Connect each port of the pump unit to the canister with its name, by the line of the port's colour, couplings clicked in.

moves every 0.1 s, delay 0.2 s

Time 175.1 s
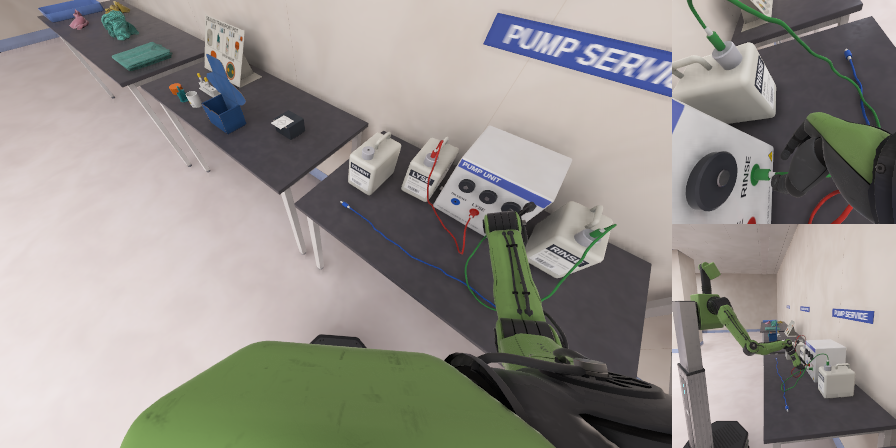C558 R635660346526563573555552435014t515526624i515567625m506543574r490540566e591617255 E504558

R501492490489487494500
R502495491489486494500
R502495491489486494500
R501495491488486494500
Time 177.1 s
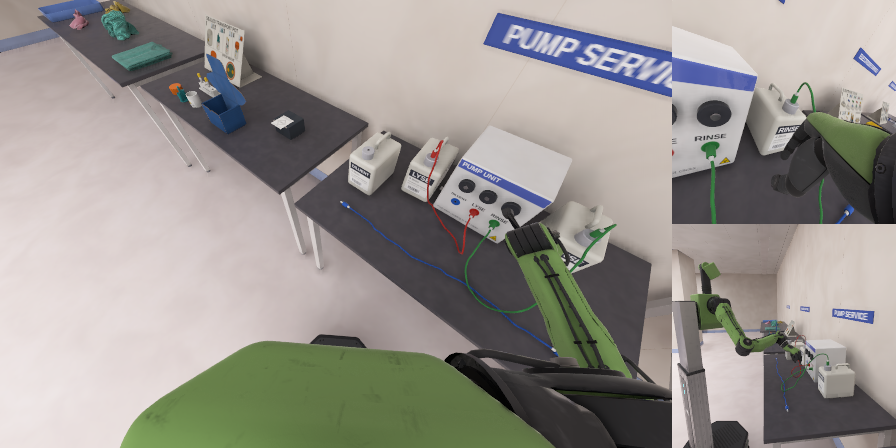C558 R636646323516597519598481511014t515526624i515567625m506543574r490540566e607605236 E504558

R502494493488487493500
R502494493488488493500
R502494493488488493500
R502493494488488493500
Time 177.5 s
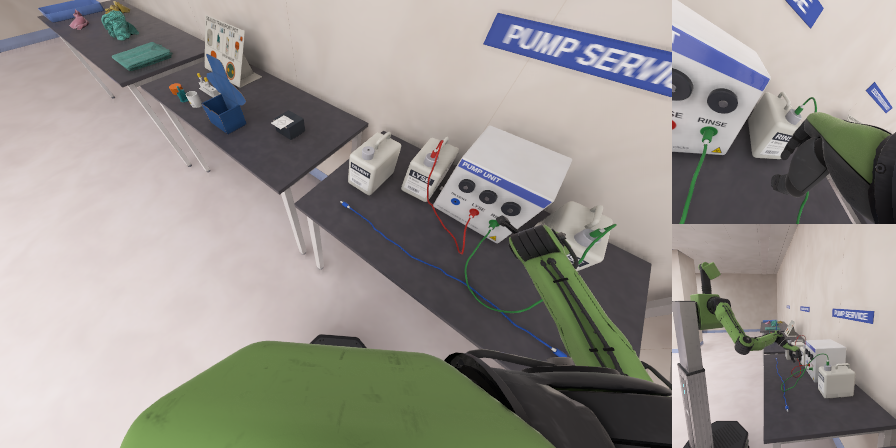C558 R638643319524597505591475534014t515526624i515567625m506543574r490540566e610601233 E504558

R502493494488487493500
R502494494488487493500
R502494493488488493500
R501494493488488493500
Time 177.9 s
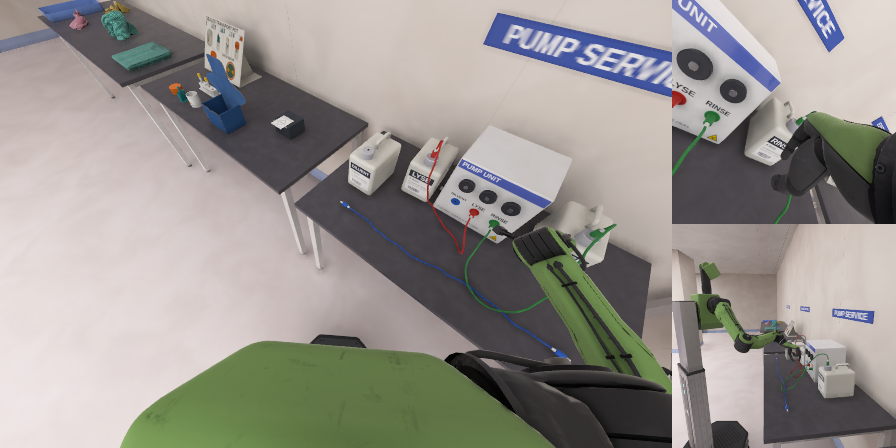C558 R639640316535593493579474555014t515526624i515567625m506543574r490540566e613597231 E504558

R501494494488488493500
R501494494487488493500
R500494495487488493500
R500495495489489494500
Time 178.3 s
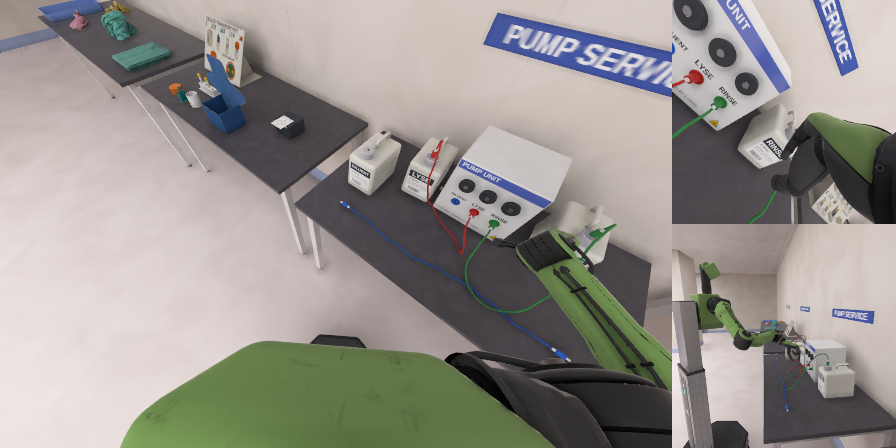C558 R641637313547587484565478573014t515526624i515567625m506543574r490540566e616593229 E504558

R500496496490490494500
R500496497491491495500
R499497497493493496500
R499498498496497498500
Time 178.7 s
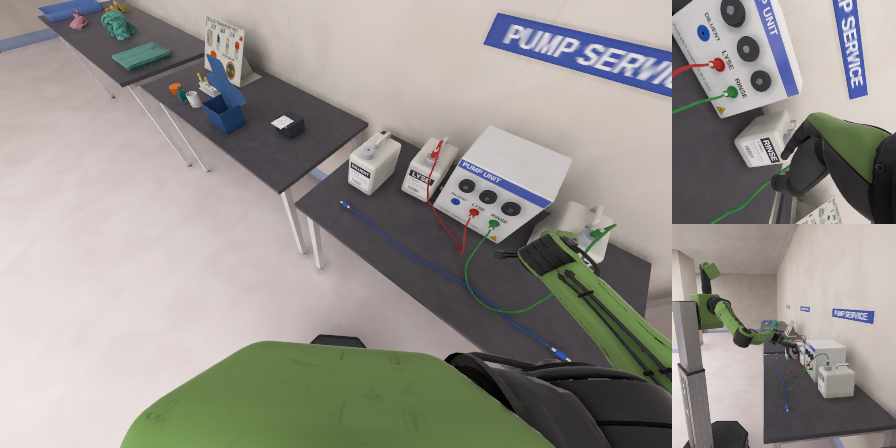C558 R641634311559578479550486586014t515526624i515567625m506543574r490540566e618589228 E504558

hold
R500501500500500500500
hold
R500500500
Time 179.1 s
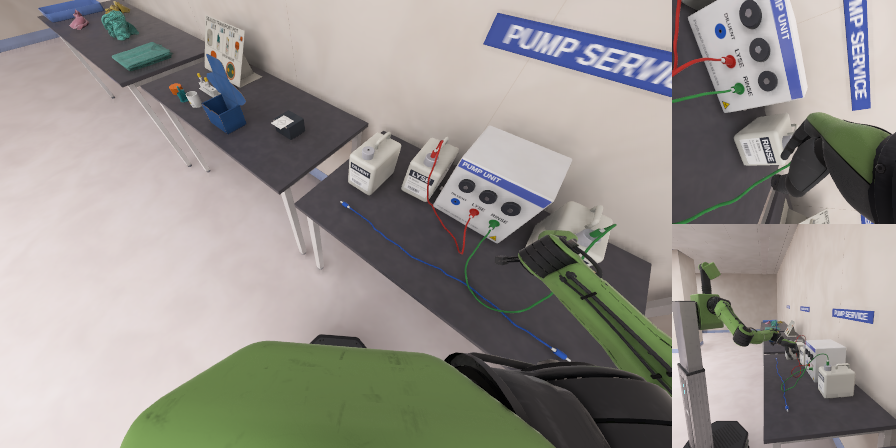C558 R641634310562575477546489588014t515526624i515567625m506543574r490540566e618588227 E504558

B500500499
B500500490
B500500474
R500500499 B500500457
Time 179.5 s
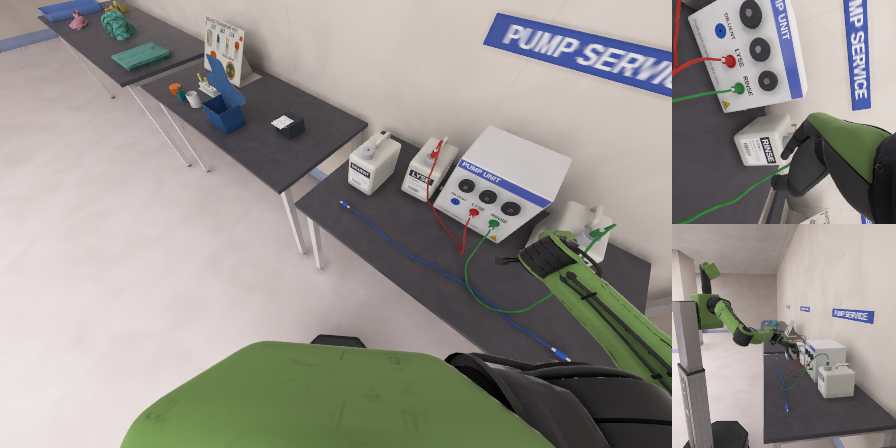C558 R641634310562575478545489588014t515526624i515567625m506543574r490540566e618588227 E504558

B500500444
R501500498 B500500437
B500500437
B500500443
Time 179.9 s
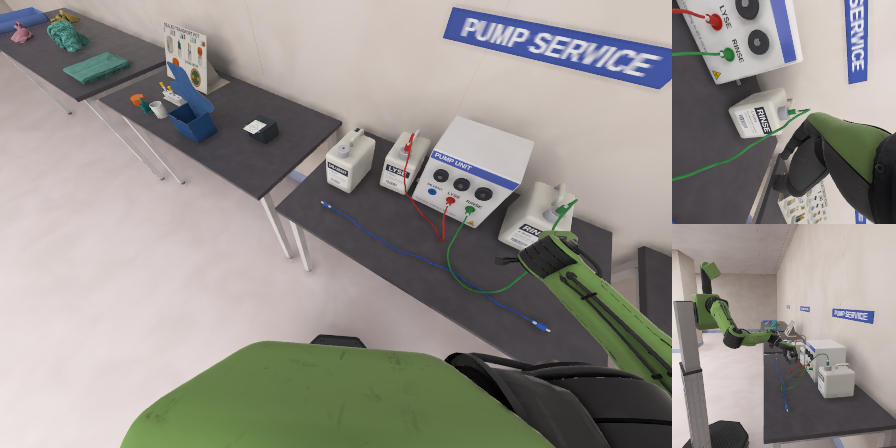C558 R641634310562575478545489588014t515526624i515567625m506543574r490540566e618588227 E504558

B500500453
B500500469
R499499501 B500500487
R498499502
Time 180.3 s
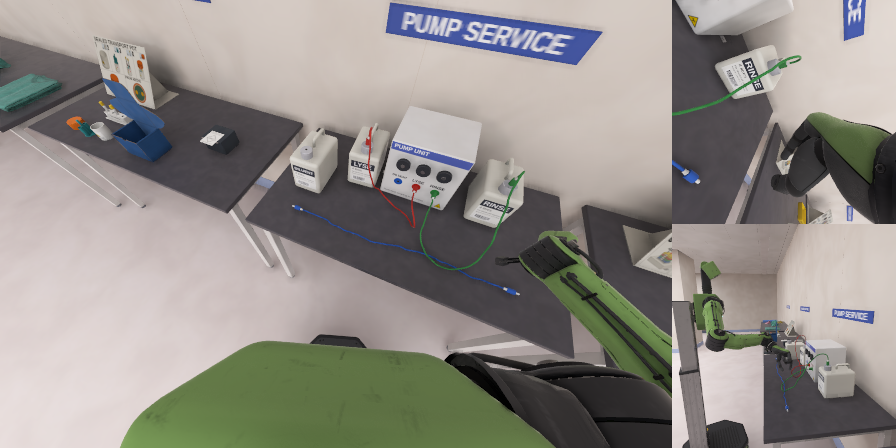C558 R641634310562575478545489588014t515526624i515567625m506543574r490540566e618587227 E504558

hold
hold
hold
hold
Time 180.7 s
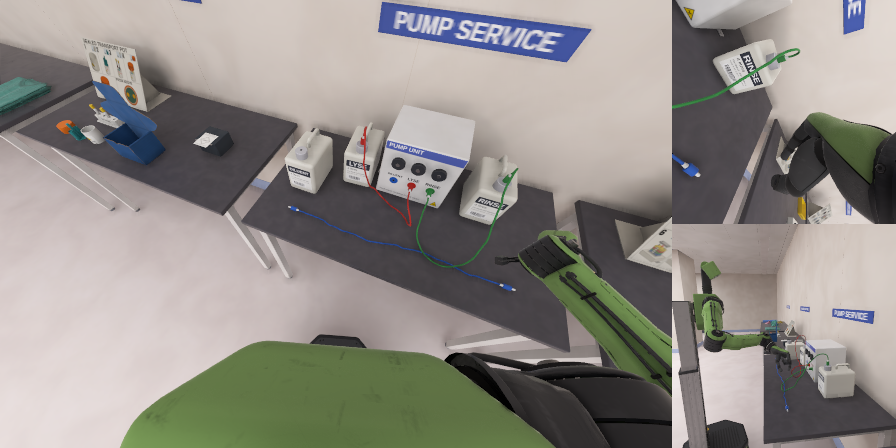C558 R641634310562575478545489588014t515526624i515567625m506543574r490540566e618588227 E504558

R500501500
R500506500e500506500
R499513500e500513500
R499519500e500520500
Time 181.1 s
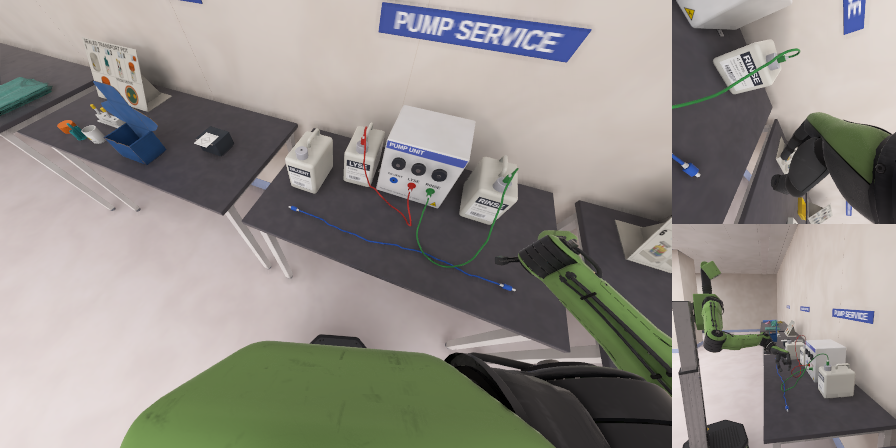C558 R641634310562575478545489588014t515526624i515567625m506543574r490540566e618588227 E504558

R500524500e499523500
R500528501e498526499
R499527501e498526500
R499524500e499524500
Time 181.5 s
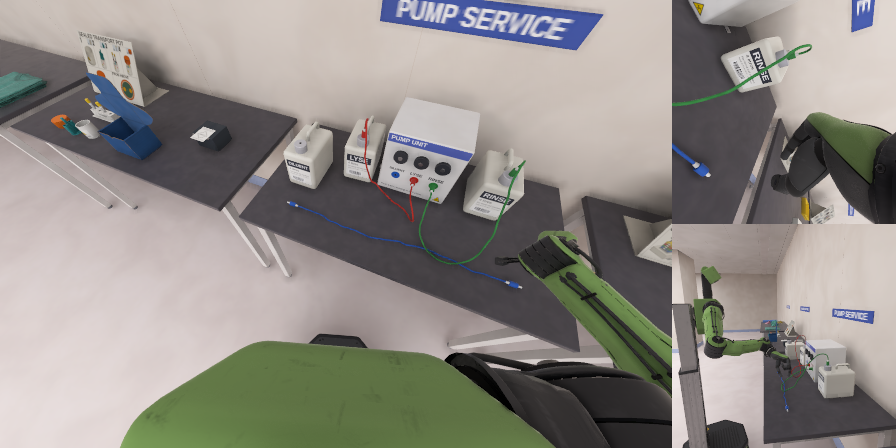C558 R641635310561576478545489589014t515526624i515567625m506543574r490540566e618588227 E504558

R499524500e499523500
R499522500e500522500
R500522501e500522500
R500523501e500522500
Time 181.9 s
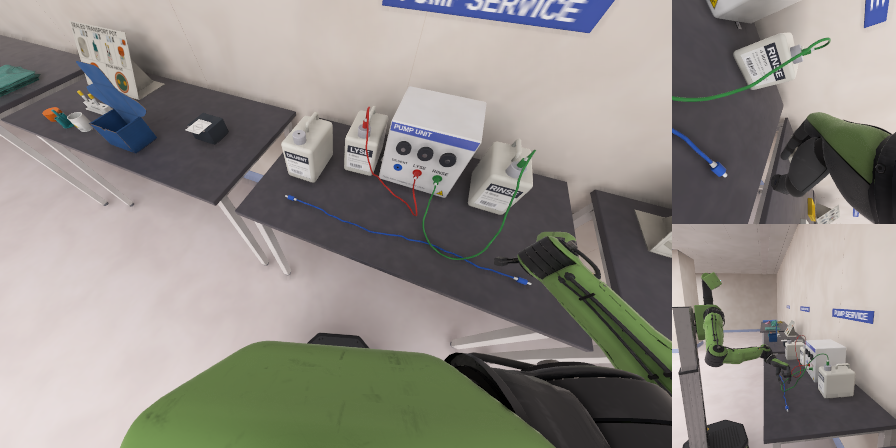C558 R641635310561576478545490589014t515526624i515567625m506543574r490540566e618589227 E504558

R499523500e499523500
R499523500e499523500
R499522500e500522500
R499519501e501521501
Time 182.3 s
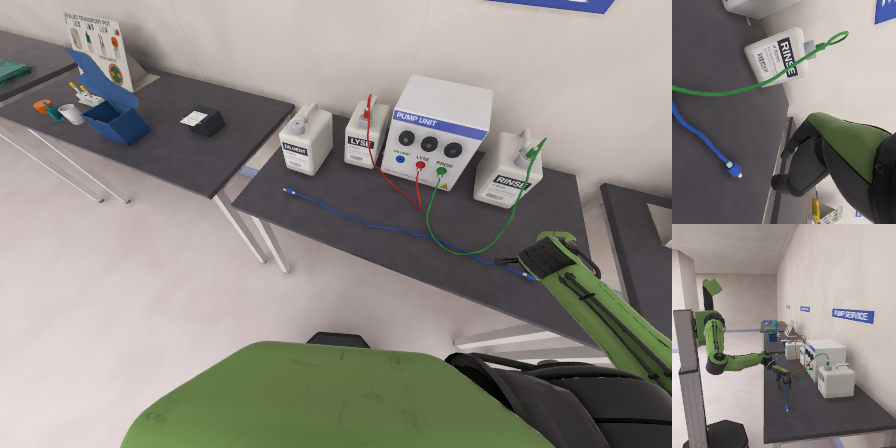C558 R641635310561576478545490589014t515526624i515567625m506543574r490540566e618589227 E504558

R499513501e501516501
R500506500
hold
hold
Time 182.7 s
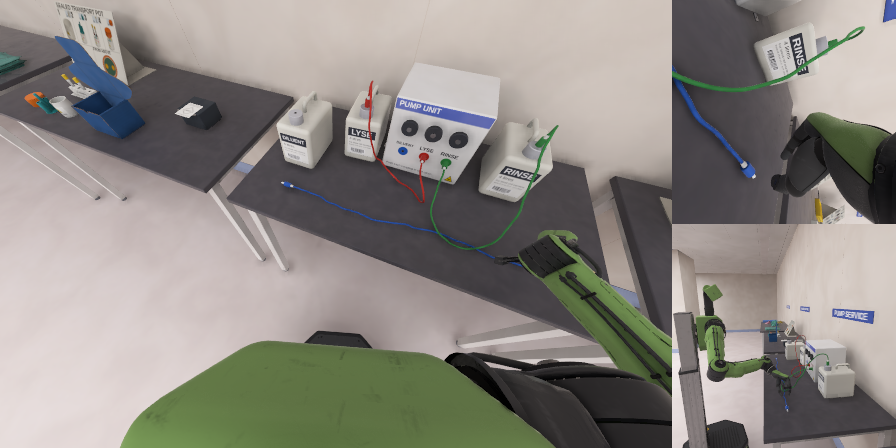C558 R641634310562575478545489588014t515526624i515567625m506543574r490540566e618588227 E504558

hold
hold
R507502501497497498500
R513505501495495497500
R513511499495495498500
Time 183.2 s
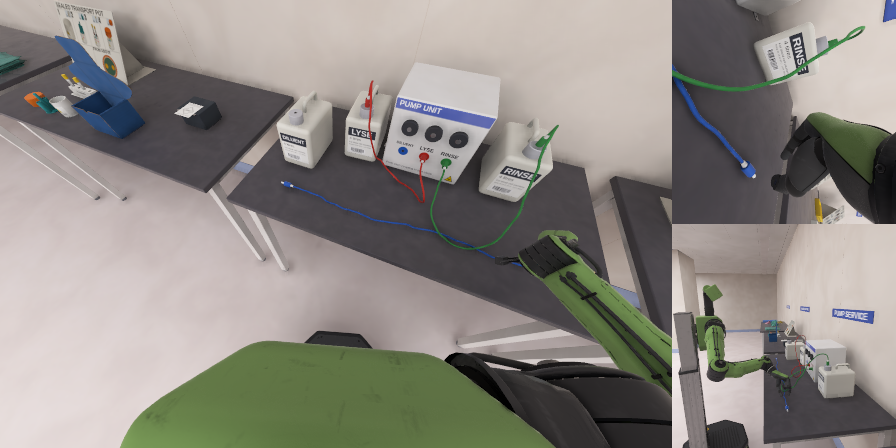C558 R641634310562575478545489589014t515526624i515567625m506543574r490540566e618587227 E504558

R509515497497496500500
R504510498
R501503499
R500500500500500500500
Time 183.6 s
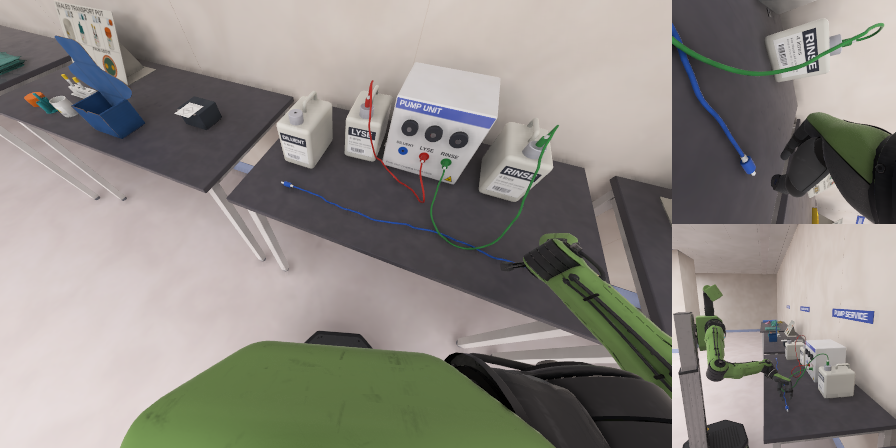C558 R647639309565572477539494592014t515526624i515567625m506543574r490540566e618587226 E504558

hold
R499501500
R499508501499500502500
R498515502498500503500
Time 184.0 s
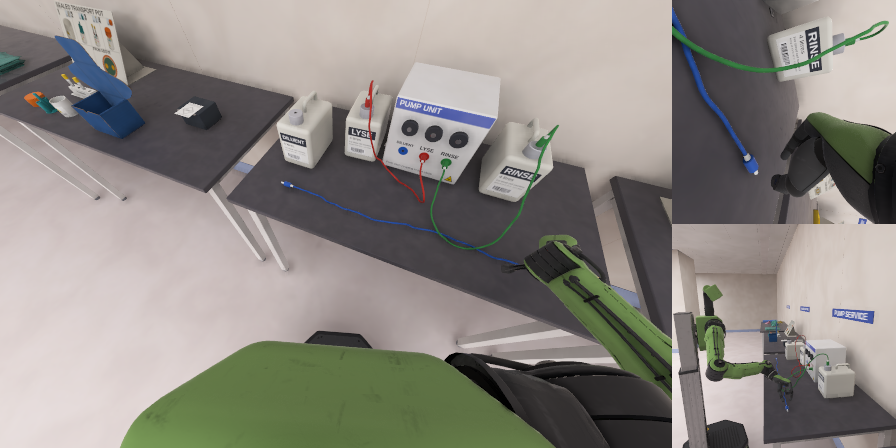C558 R647639309565573477539494592014t515526624i515567625m506543574r490540566e618587226 E504558

R498519503499499504500
R498520503499499504500
R499518502499499503500
R499515501499499503500
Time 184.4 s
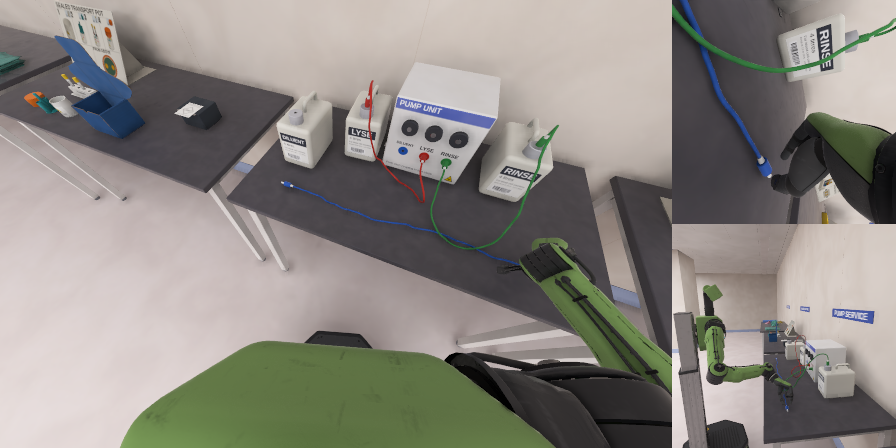C558 R646647310561575476538498592014t515526624i515567625m506543574r490540566e614595227 E504558

R500512500
R501509500500500501500
R500505500500500501500
Rt501502500
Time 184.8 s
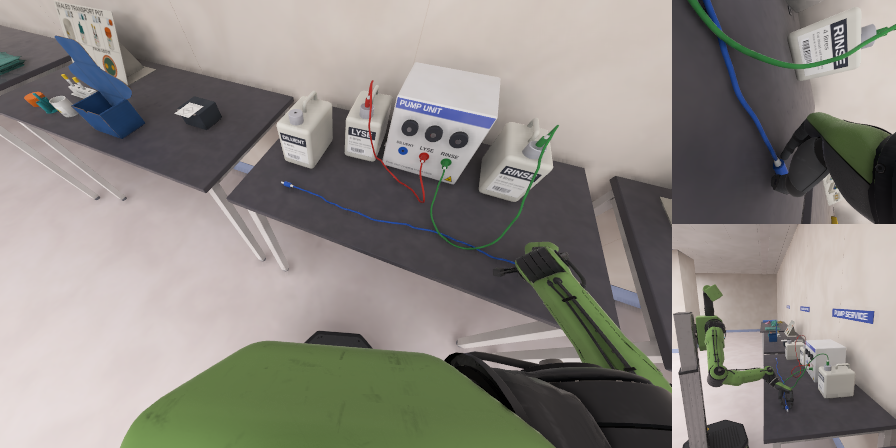C558 R646652311559577476537500593014t514526624i515567625m506543574r490540566e612598227 E504558

Rt501507499i501494499m500500499r500500499
Rt502513497i502488497m500500497r500500497
Rt502519495i503482495
Rt503527489i505472488m500500497r500500497
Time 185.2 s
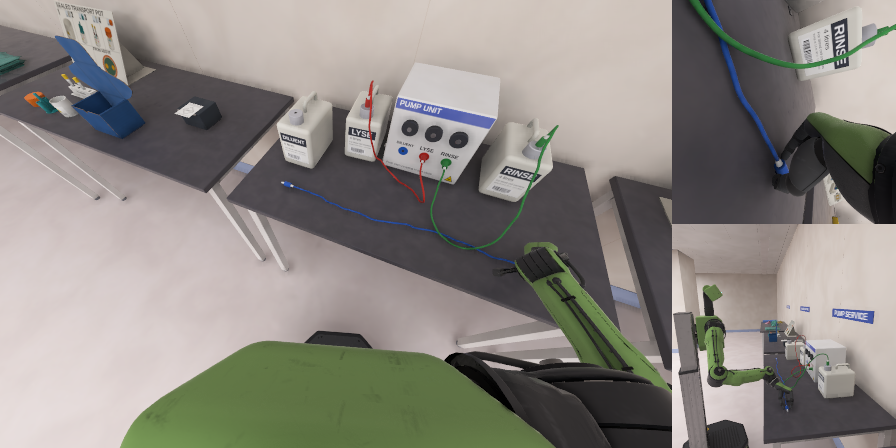C558 R646652311559577476537500593007t515532623i515564625m506543573r490540565e612599227 E504558

Rt505534482i507464481m500500497r500500497
Rm500500497
Rt505533483i507463480m500500497r500500497
Rm500500497
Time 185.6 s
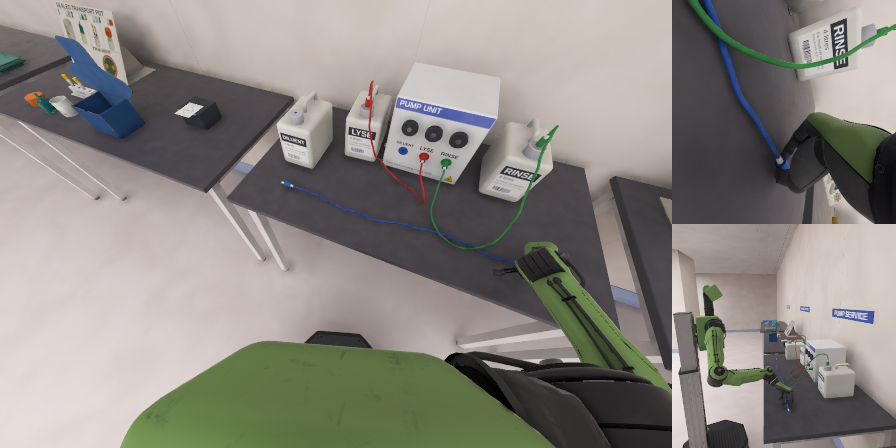C558 R646652311559577476537500593001t515537622i516562624m507543569r490540561e612598227 E504558

Rm500500497r500501497
R500501499m500500497
R501496499500501499500
R501489499500501498500m500501498r500501499
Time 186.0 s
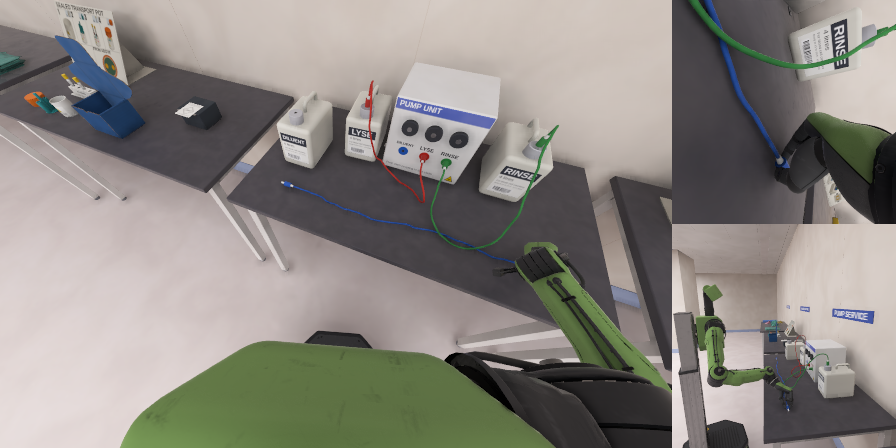C558 R646652311559577476537500593001t515536623i515562624m507543565r490541558e612599227 E504558

R499482500501500497500t504527487i506469485r500501498
R498476500501500496500t503520492i504476490m500501498
R497470499500501495500t503512496i503483495m500501498r500501498
R494467498499501494500m500501499r500502499
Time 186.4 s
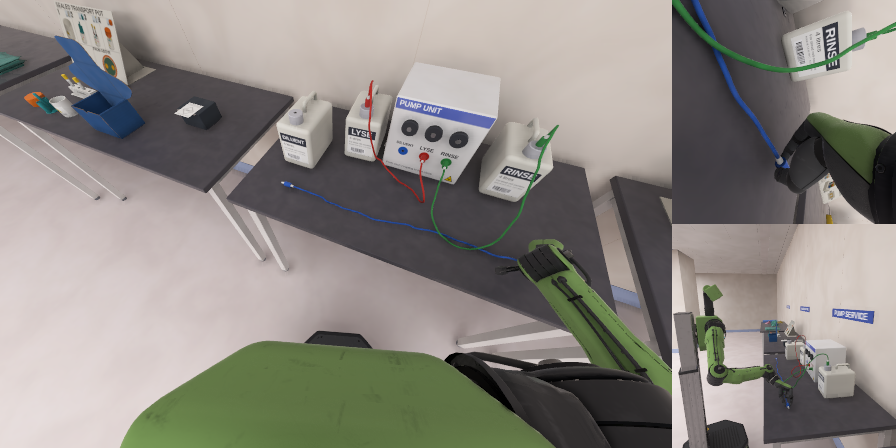C558 R646645311562575477538497593002t515536623i516562624m507544563r490542556e615594227 E504558

R481472493496498495500t502514495r500501500
R467478487491496496500t501517494i502482493
R457482483488494498500t502521491i503478490m500500501
R452485483488493500500t503525489i505474488
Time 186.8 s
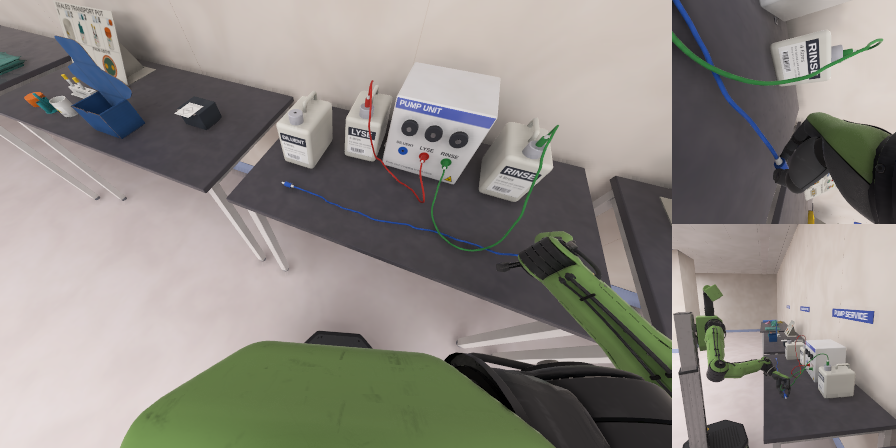C558 R638633307568568474535500594004t515534623i516562625m507545562r490543555e618588227 E504558

R449487488489492503500t504529487i506471486
R448488496491491506500t504532484i506468483
R450490509494490509500t505535481i508465480
R452491520497489510500i507465480
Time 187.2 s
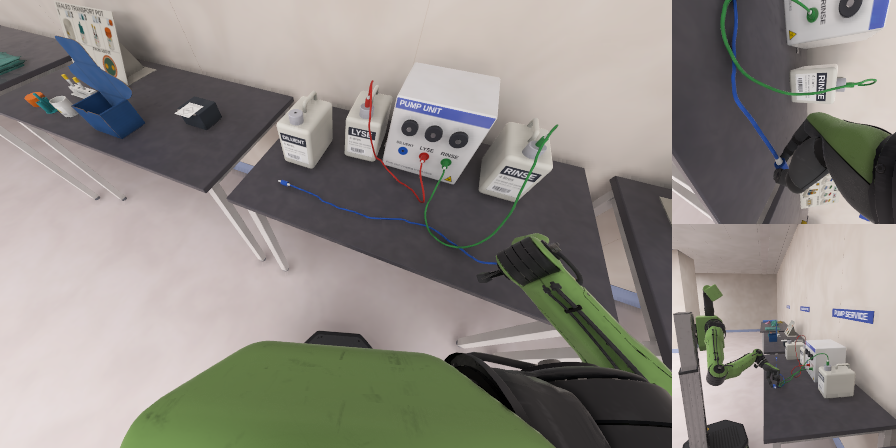C558 R617626302569566472523516596003t515535623i516561624m507545562r490543555e610600228 E504558

R454492528500488511500t504532483i506467482
R456491531503488510500t503525489i505474488m500500499
R458490532504487509500t502517493i503481492m500501498r499501499
R459489532504486508500t501514495i502484494m500500499
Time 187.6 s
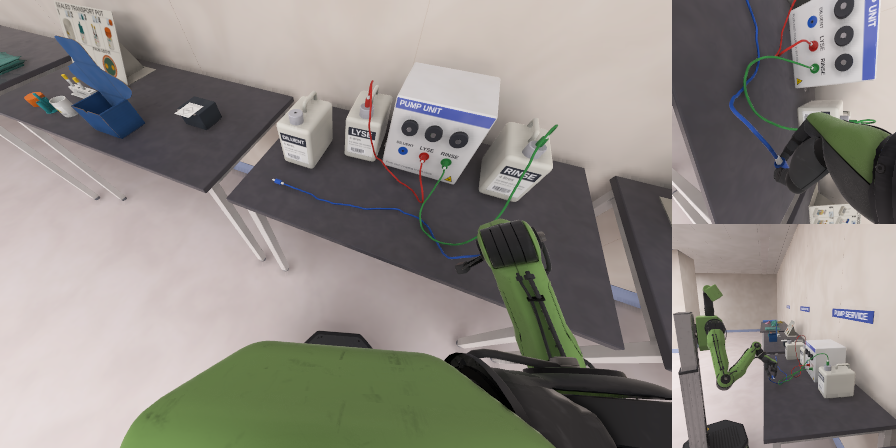C558 R596623313563576484503518598003t515535623i516561625m507545562r490543555e592618241 E504558

R458487531504485507500r499500500
R457486531505484507500m500500501r500499501
R458487531504484505500
R460488532503483504500
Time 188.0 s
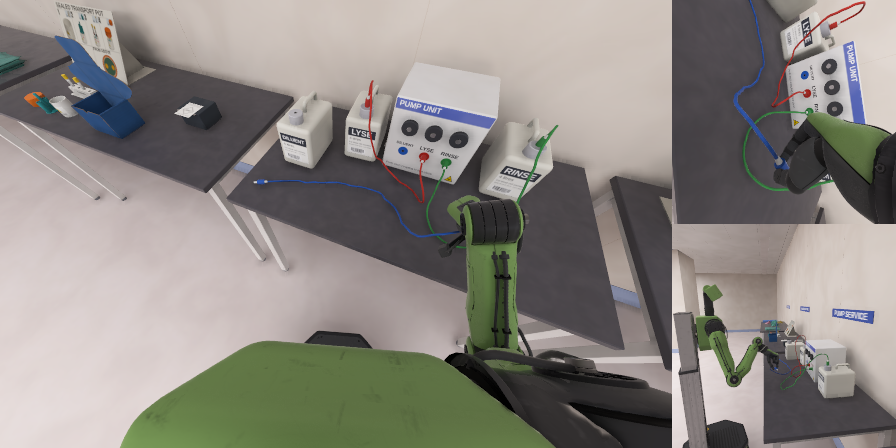C558 R578617327555583502479511597004t515534623i515561625m507545561r489544555e572626257 E504558

R462489536502482503500
R464491540500482501500
R469496543497482499500t502517494i503483493
R473500546496482497500t503522492i504479491m500500501
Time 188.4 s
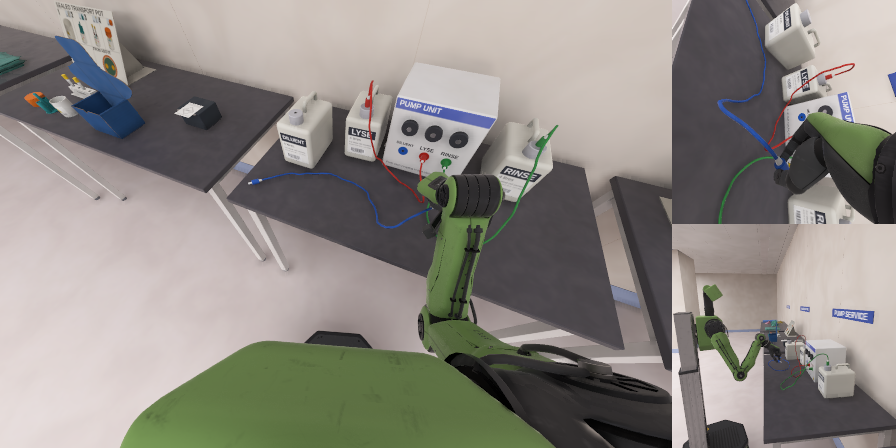C558 R561613343549585518454508588004t515534623i515561625m507545562r489543556e553625272 E504558

R479505547495483496500t504526489i505475489
R484508548494484494500t504529486i505472486
R489512548495484493500t505533484i506469484
R492514548496484492500t506536481i508465481
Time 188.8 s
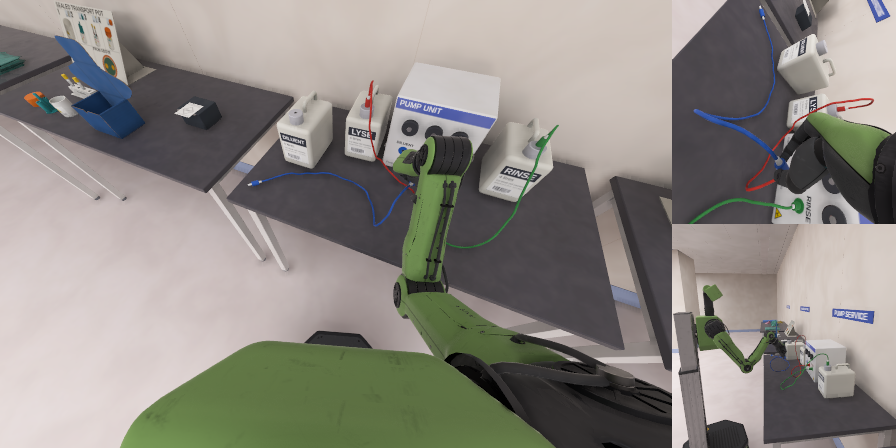C558 R552614364550584523434519572004t515534623i516561624m507545563r489543556e543617286 E504558

R495516546498484491500
R498516543499485490500i507465480
R499515537501487491500
R500513532502488492500
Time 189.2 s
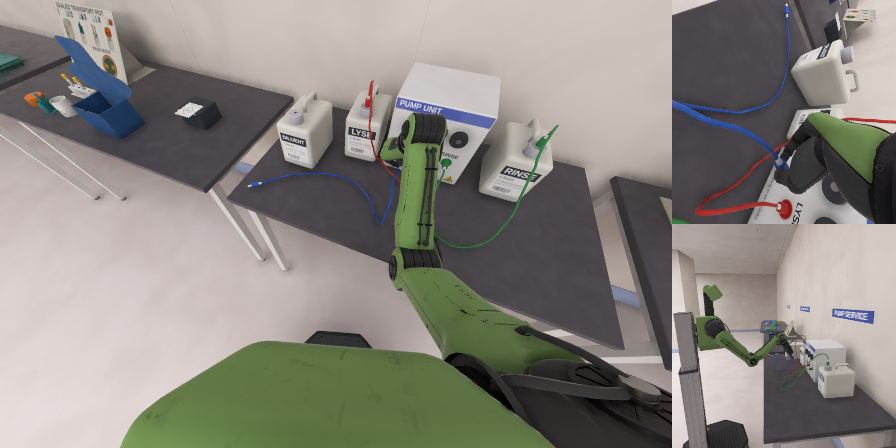C558 R550620385555578532422533554003t514535623i516561624m507545563r489543556e542609297 E504558

R500511526503490493500
R500509522503492494500
R500508517502493495500
R500506513502495496500
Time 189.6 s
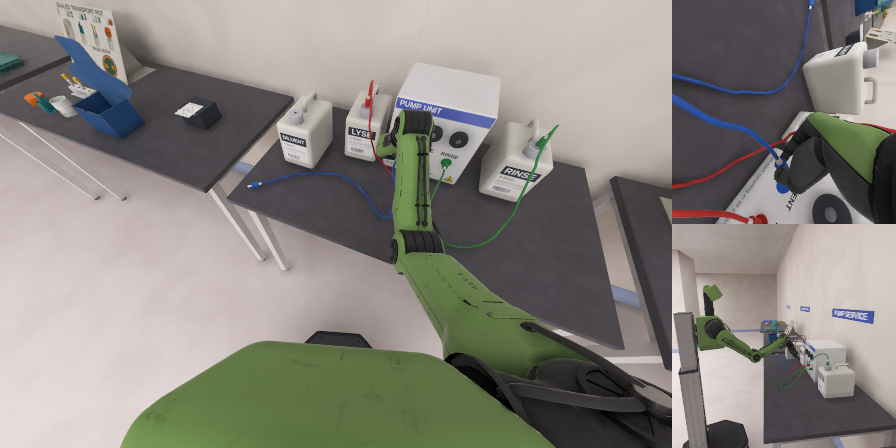C558 R550625397557571542419540542003t514535623i516561624m507545563r489543556e542603302 E504558

R500504506501497498500
Rt506529486i506471485m500500499
R500499500501500500500t504522491i504478490m500500498r500501499
Rt503514495i502485495
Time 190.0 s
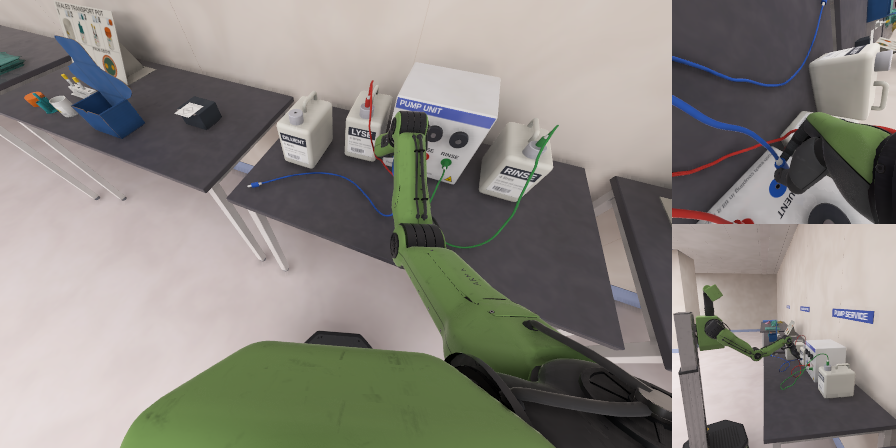C558 R550626401557568546418543539003t515535623i516561624m507545563r489543556e542601303 E504558

Rm499500500
Rm500500501
hold
R501501500
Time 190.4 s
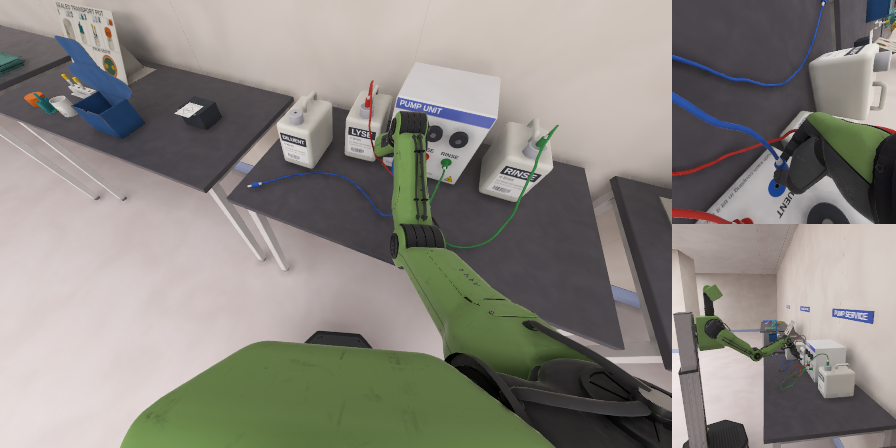C558 R550626401557567547418542539004t515534623i515561625m506545561r489544555e541602303 E504558

R505505500500499498500
R510510501500498497500r500499501
R511511502500498496500
R510510503499498497500
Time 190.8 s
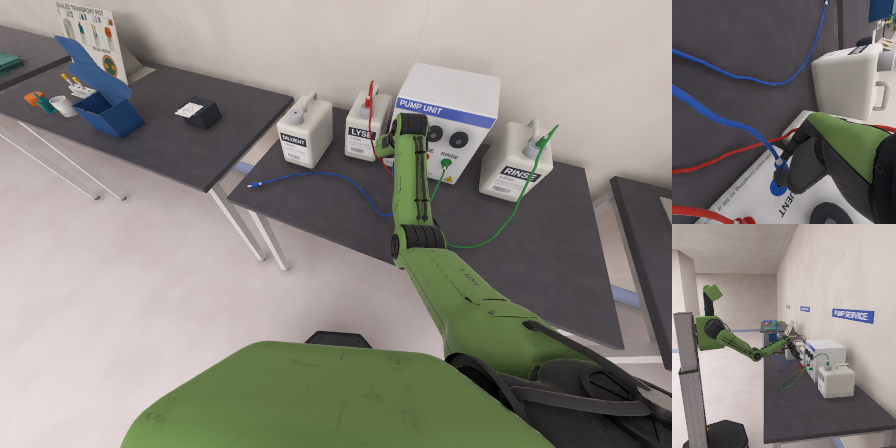C558 R552628401558566547419544538004t515534623i515561625m507545562r489544555e543602303 E504558

R508507505499499498500
R506502506500500498500
R503500504
R501500501500500500500
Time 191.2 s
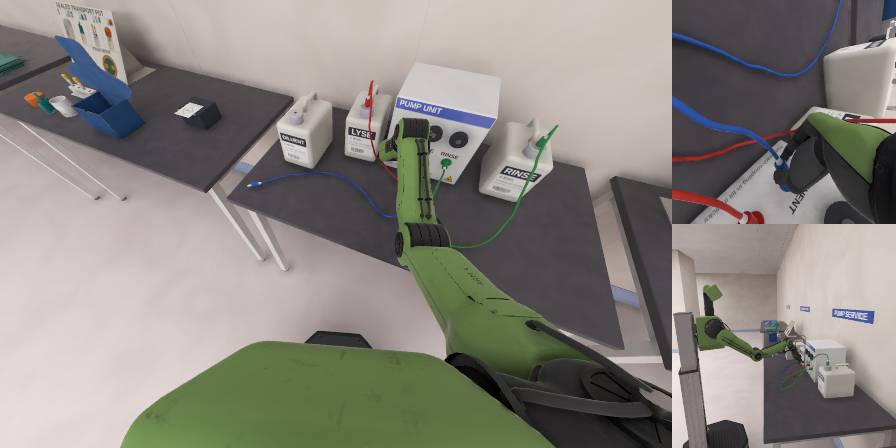C558 R555631403560564548420548536004t515534623i515561625m507545562r489543556e544601304 E504558

hold
hold
hold
hold
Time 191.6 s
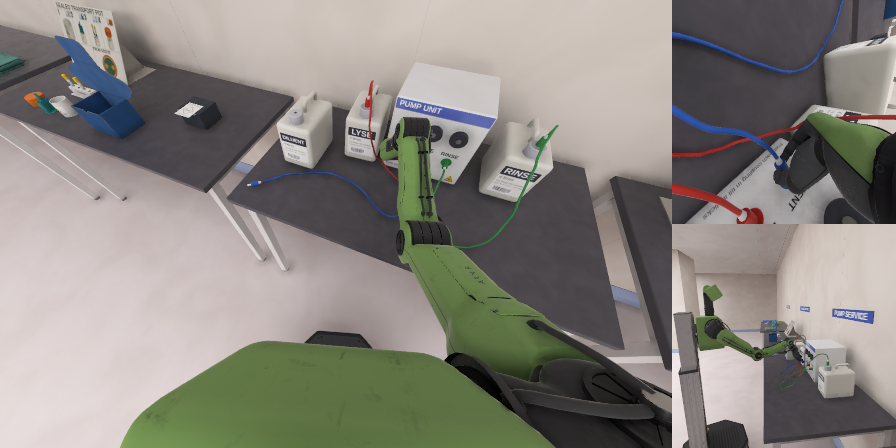C558 R556631404560564548420548536004t515534623i515561625m507545562r489543556e545600304 E504558

R500500502
R500501504
R501500505
R501499504
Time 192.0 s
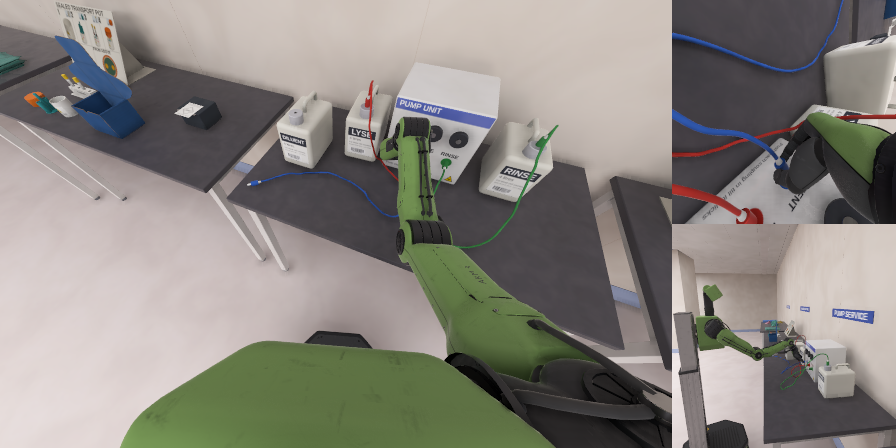C558 R556632405560564548420548536004t515534623i515561625m507545562r489543556e545599305 E504558

R501499503
R501500502500500500500
R501500503
R501500504t502519493i504480492m500500501
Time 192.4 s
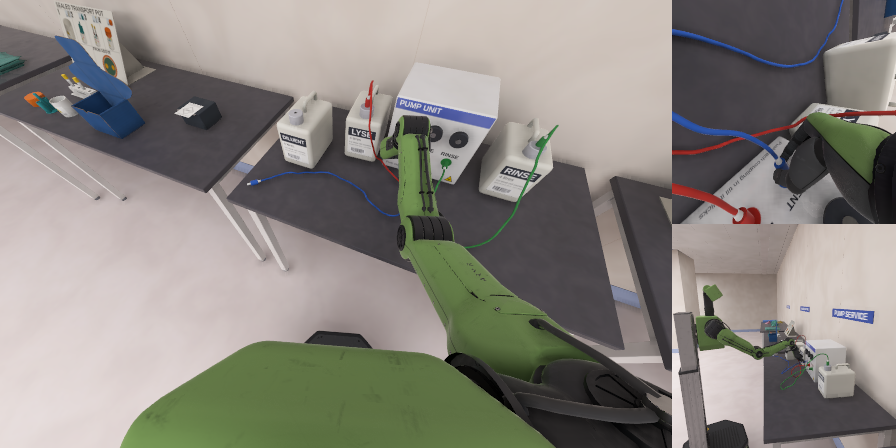C558 R556632406560564548420548536004t516534623i515561625m507545562r489543556e545598306 E504558

R501499504t502523491i504476490
R501499504t502527488i505473487
Rt502526489
Rt504527488
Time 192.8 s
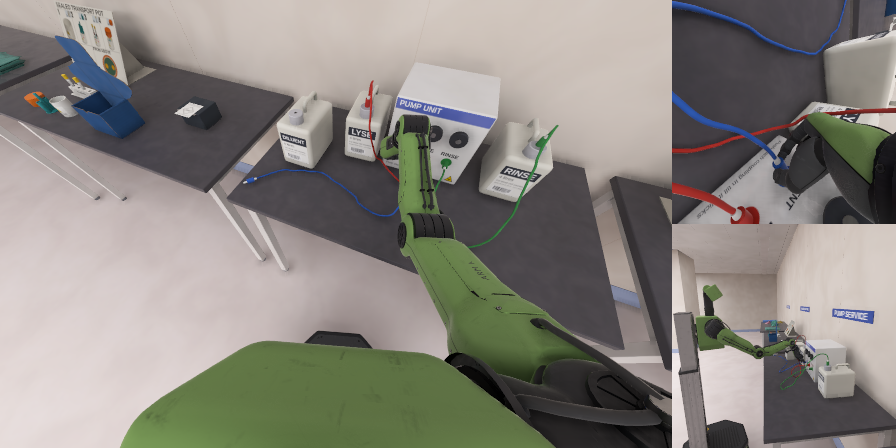C558 R556631407560564548420548537002t515535623i524559625m507545563r489543556e545597307 E504558

Rt508530485i503473485
Rt509535482i505471484
Rt509537480i506470483
hold
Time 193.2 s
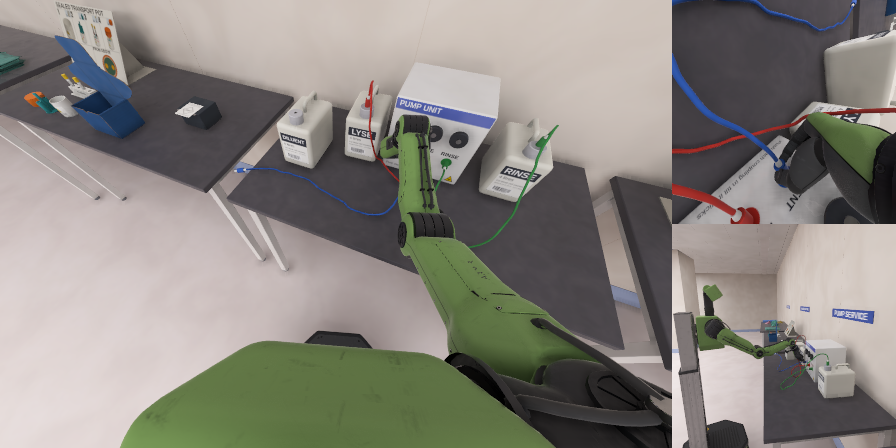C558 R556632407560564547420548536002t515535623i516558623m507545563r489543556e545597307 E504558

R500499501t507536481
R499500501
hold
R500500501
